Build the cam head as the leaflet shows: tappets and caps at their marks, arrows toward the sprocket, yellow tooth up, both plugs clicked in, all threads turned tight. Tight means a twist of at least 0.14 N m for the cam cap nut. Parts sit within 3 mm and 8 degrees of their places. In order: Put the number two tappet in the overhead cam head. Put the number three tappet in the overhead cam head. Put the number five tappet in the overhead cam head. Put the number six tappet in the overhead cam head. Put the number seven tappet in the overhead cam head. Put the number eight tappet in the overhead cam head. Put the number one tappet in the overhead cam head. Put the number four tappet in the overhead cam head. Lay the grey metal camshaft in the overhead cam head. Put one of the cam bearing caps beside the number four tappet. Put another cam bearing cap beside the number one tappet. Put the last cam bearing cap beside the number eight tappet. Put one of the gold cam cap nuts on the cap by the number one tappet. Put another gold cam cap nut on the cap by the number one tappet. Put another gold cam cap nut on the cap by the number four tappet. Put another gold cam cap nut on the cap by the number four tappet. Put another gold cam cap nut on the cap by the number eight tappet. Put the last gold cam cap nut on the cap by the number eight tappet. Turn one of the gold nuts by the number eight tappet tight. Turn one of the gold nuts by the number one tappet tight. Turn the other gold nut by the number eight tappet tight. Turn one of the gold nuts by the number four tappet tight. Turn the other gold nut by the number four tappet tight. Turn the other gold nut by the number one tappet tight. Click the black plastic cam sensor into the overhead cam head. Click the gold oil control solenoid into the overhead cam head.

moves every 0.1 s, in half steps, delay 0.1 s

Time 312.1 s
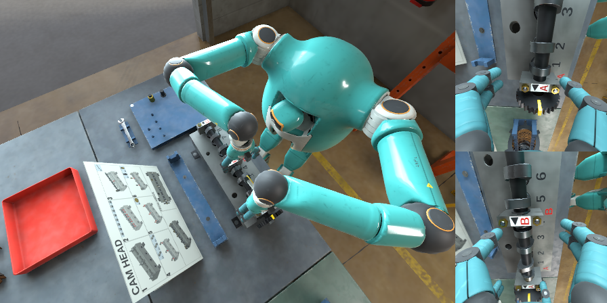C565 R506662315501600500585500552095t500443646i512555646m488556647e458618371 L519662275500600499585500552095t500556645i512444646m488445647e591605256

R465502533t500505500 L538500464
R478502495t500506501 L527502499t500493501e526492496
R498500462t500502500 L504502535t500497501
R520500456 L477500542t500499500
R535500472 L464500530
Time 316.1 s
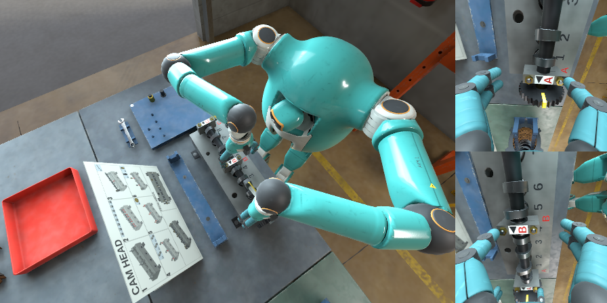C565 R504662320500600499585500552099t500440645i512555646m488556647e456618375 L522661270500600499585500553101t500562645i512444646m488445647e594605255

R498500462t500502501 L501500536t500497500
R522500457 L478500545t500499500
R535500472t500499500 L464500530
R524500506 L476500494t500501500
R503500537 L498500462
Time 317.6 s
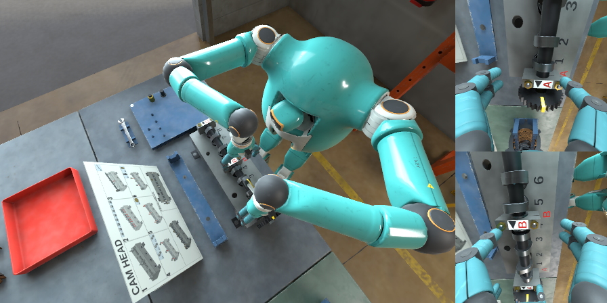C565 R506662317500600499585500552099t500440645i512555646m488556647e457619372 L520662272500600500585500553098t500560645i512444646m488445647e592605255

R476504496t500505501 L524504500t500494501
R496500461 L504500535
R522500457 L478500543t500500501
R535498472 L464500530e459492512
R524498506t500499500 L476500496
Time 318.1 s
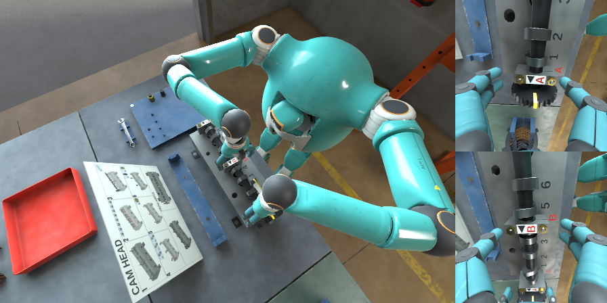C565 R503663315501600500585499552095t500444645i512555646m488556647e457619372 L523662274500600499585500553095t500556645i512444646m488445647e594605255

R502500538 L497500463
R478500545 L522500455
R465504535 L538500464t500496500
R476504496t500505501 L524502500t500493500
R492500464t500502500 L505500533
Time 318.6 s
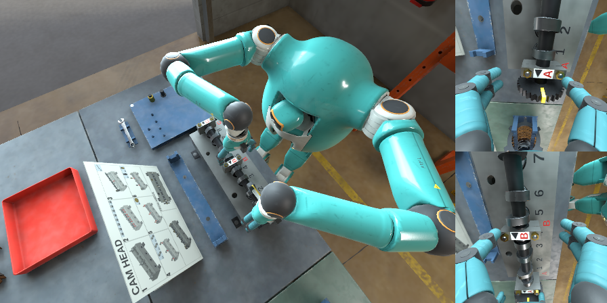C565 R502662321501600499585500552097t500442645i512555646m488556647e454619377 L524662269500600499585500553097t500559646i512444646m488445647e596605254

R501500470 L499500530t500499500
Lt500501500
R501500498
hold
R500498500t500504500i500495500m500496500 L500498500500498500500
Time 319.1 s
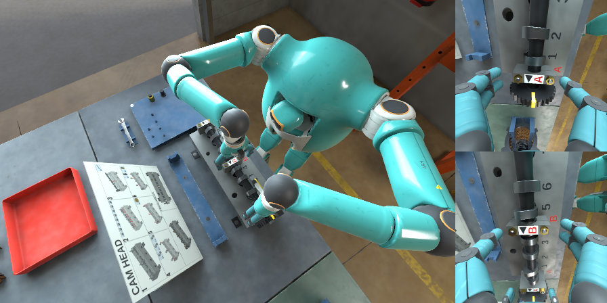C565 R501662316501600500586500552095t500444645i512555646m488556647e456619374 L525662273500600499585501553095t500556645i512444646m488445647e596604254

R500486500t500511500i500487499m500488500 L500484500500492500500
R500476500t500511499i500487497m500488498 L503466497500480500500
R497478497500494500500t500508498i500487491m500488493e503476503 L516450490500448500500
R492486494500488500500t500505497i500487485m500487486e502474505 L530442483498418499500
R490490493500484500500t500504496i500489488m500488487e502476505 L542448475498406499500
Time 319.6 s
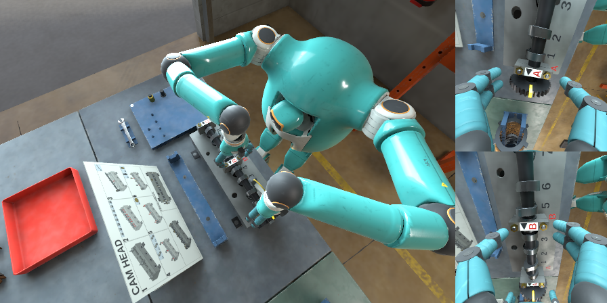C565 R501659316501600500585500553069t500455644i512540643m488542644e456616374 L526655272500600499573501569095t500557645i512444646m488445647e598601255

R488494492500482500500t500506492i500497493m500491491e501486503 L553460469500406500500
R487492490500482500500t500512488i500497498m500497496 L562466464500404500500
R489494491500482500500t500511490m500498499 L565474463498404499500e566480505
R489500491500482500500t500507498m500497499 L566482462498404499500e567484508
R487504490500480500500t500503504i500493498m500492498 L567484462500404500500e568490509
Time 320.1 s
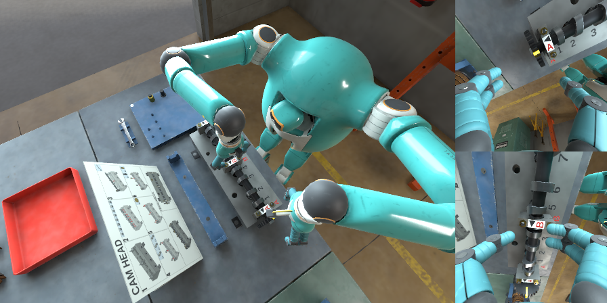C565 R498656313501600500575499567044t500468632i512530631m488529631e457613375 L541644264501600499491501600095t500557645i512444646m488444647e614594256

R485506489500478500500t500495503i500499500m500499500 L567488462500404500500
R485510489500478500500t500499496m500502501 L567496462498404499500
R487506490498480499500t500501495 L566494460498404499500
R488508492500484500500 L568496461498404499500
R494510495500490500500t500502498i500497499m500497499 L567500462498406499500
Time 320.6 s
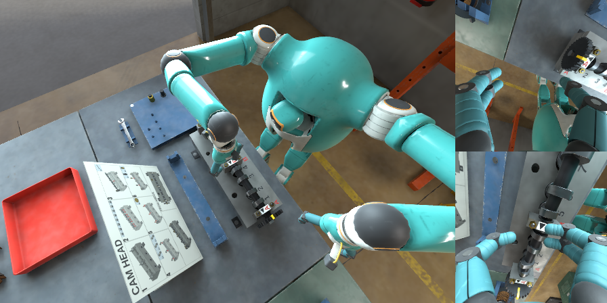C565 R494658310501600500560500580041t500469631i512527630m488527631e457615374 L560641254501600500415501553095t500557645i512444646m488444647e632593259

R499510497t500501500i500501500m500501500 L567504462497406501500
R500508500i500501500m500501500 L567508462500406500500
L564510465500410500500
L547512473498430499500
L527514484498456499500
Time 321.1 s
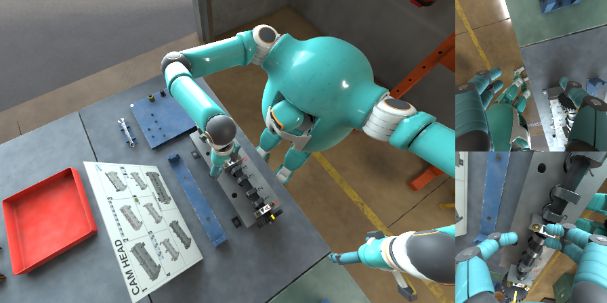C565 R493660310501600500556500583040t500471630i512528630m488528630e457616374 L578643244500600500406500467095t500557645i512444646m488444647e648597264

L511510494500478500500
hold
hold
hold
hold
R495502491
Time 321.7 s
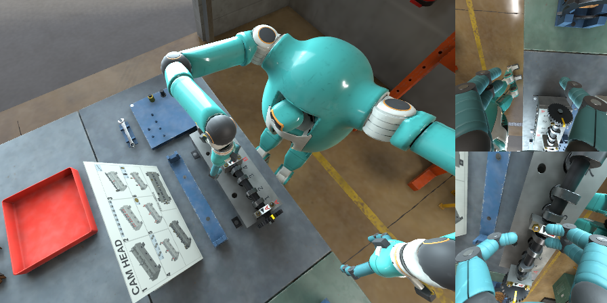C565 R493660310501600500556500583040t500471630i512528630m488528630e457616374 L582645242500600500415500448095t500557645i512444646m488444647e651598265

R490506484499500502500
R488510483
R491514487
R494514493
R499510497
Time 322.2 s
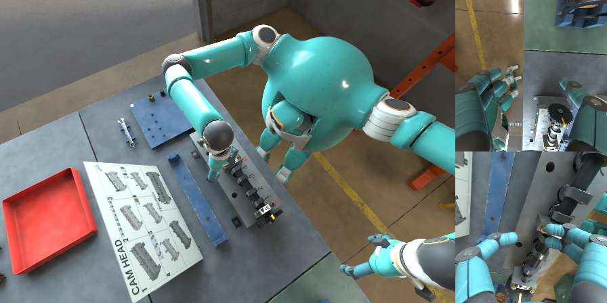C565 R491662307501600499556500583040t500471630i512528630m488528630e457617373 L582645242500600500415500448095t500557645i512444646m488445647e651598265

R501508498
R503506497
R500504500
R494504504
R497504503
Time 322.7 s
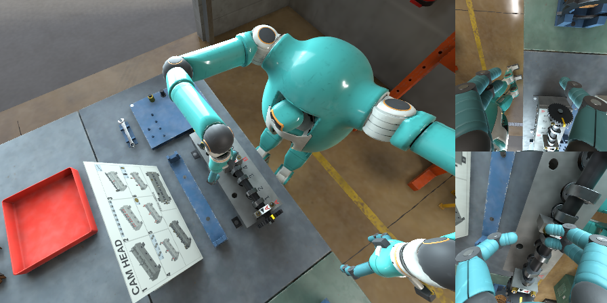C565 R491664306501600499556500583040t500471630i512528630m488528630e457619372 L582645242500600500415500448095t500557645i512444646m488445647e651598265

R503502497
R503504497 L501500498
R500506500500504500500
R496504505500520500500
R492502507500540500500i500500501
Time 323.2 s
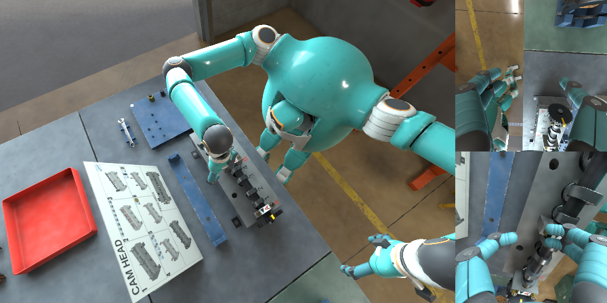C565 R491665306501600499557500582040t500471630i512528630m488528630e457619372 L582645242500600500415500448095t500557645i512444646m488444647e651598265

R491502509500548500500
R491502509500550500500e495492511
R491502509502550501500e495490511
R493502510502550501500 Le498492504
R495502511500550500500i500501501
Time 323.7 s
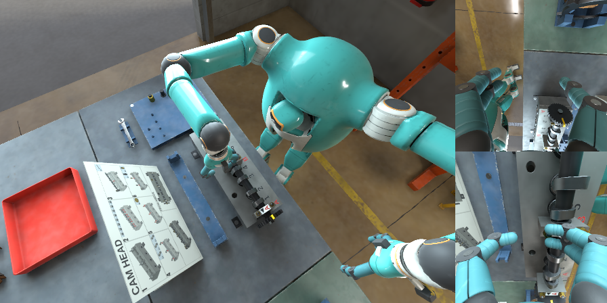C565 R489665308501600500586500551040t500471630i512527630m488528630e456618375 L582645242500600500415500448095t500557645i512444646m488444647e651598265

R494502513500550500500m500500501
R497502512500550500500
R499504513500546500500i500502501
R499504508500528500500
R498502504502510501500
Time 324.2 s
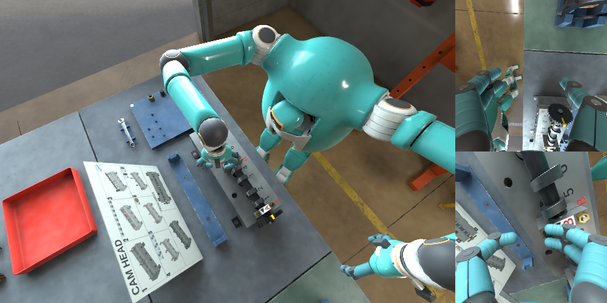C565 R488665311501600499600499506040t500471630i512527630m488528631e454617378 L582645242500600500415500448095t500557645i512444646m488445647e651597265

hold
Ri500502501
hold
hold
R501504498500482500500
R501502494500470500500m500499500
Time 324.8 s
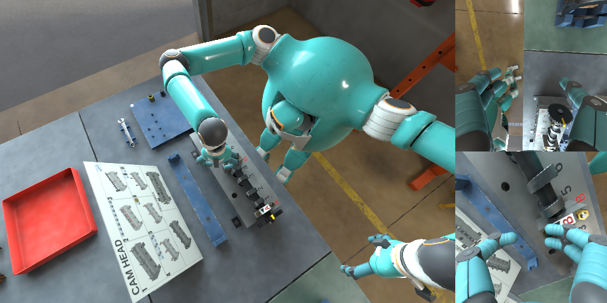C565 R488665311501600500600499503040t500471630i512528631m488528631e454617378 L582645242500600500415500448095t500557645i512444646m488444647e651597265

R500498496499474502500
R499490497499484502500
R500482500
R504476502500496500500i500499500
R513480501i500499499
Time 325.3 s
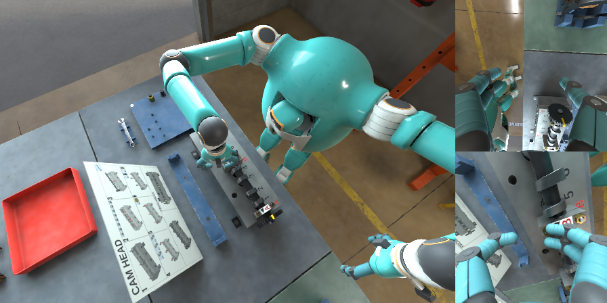C565 R488662311501600499598499519040t500471630i512529631m488527631e455617377 L582645242500600500415500448095t500557645i512444646m488445647e651597265

R521486503
R521494503
R514498502
hold
R502500501
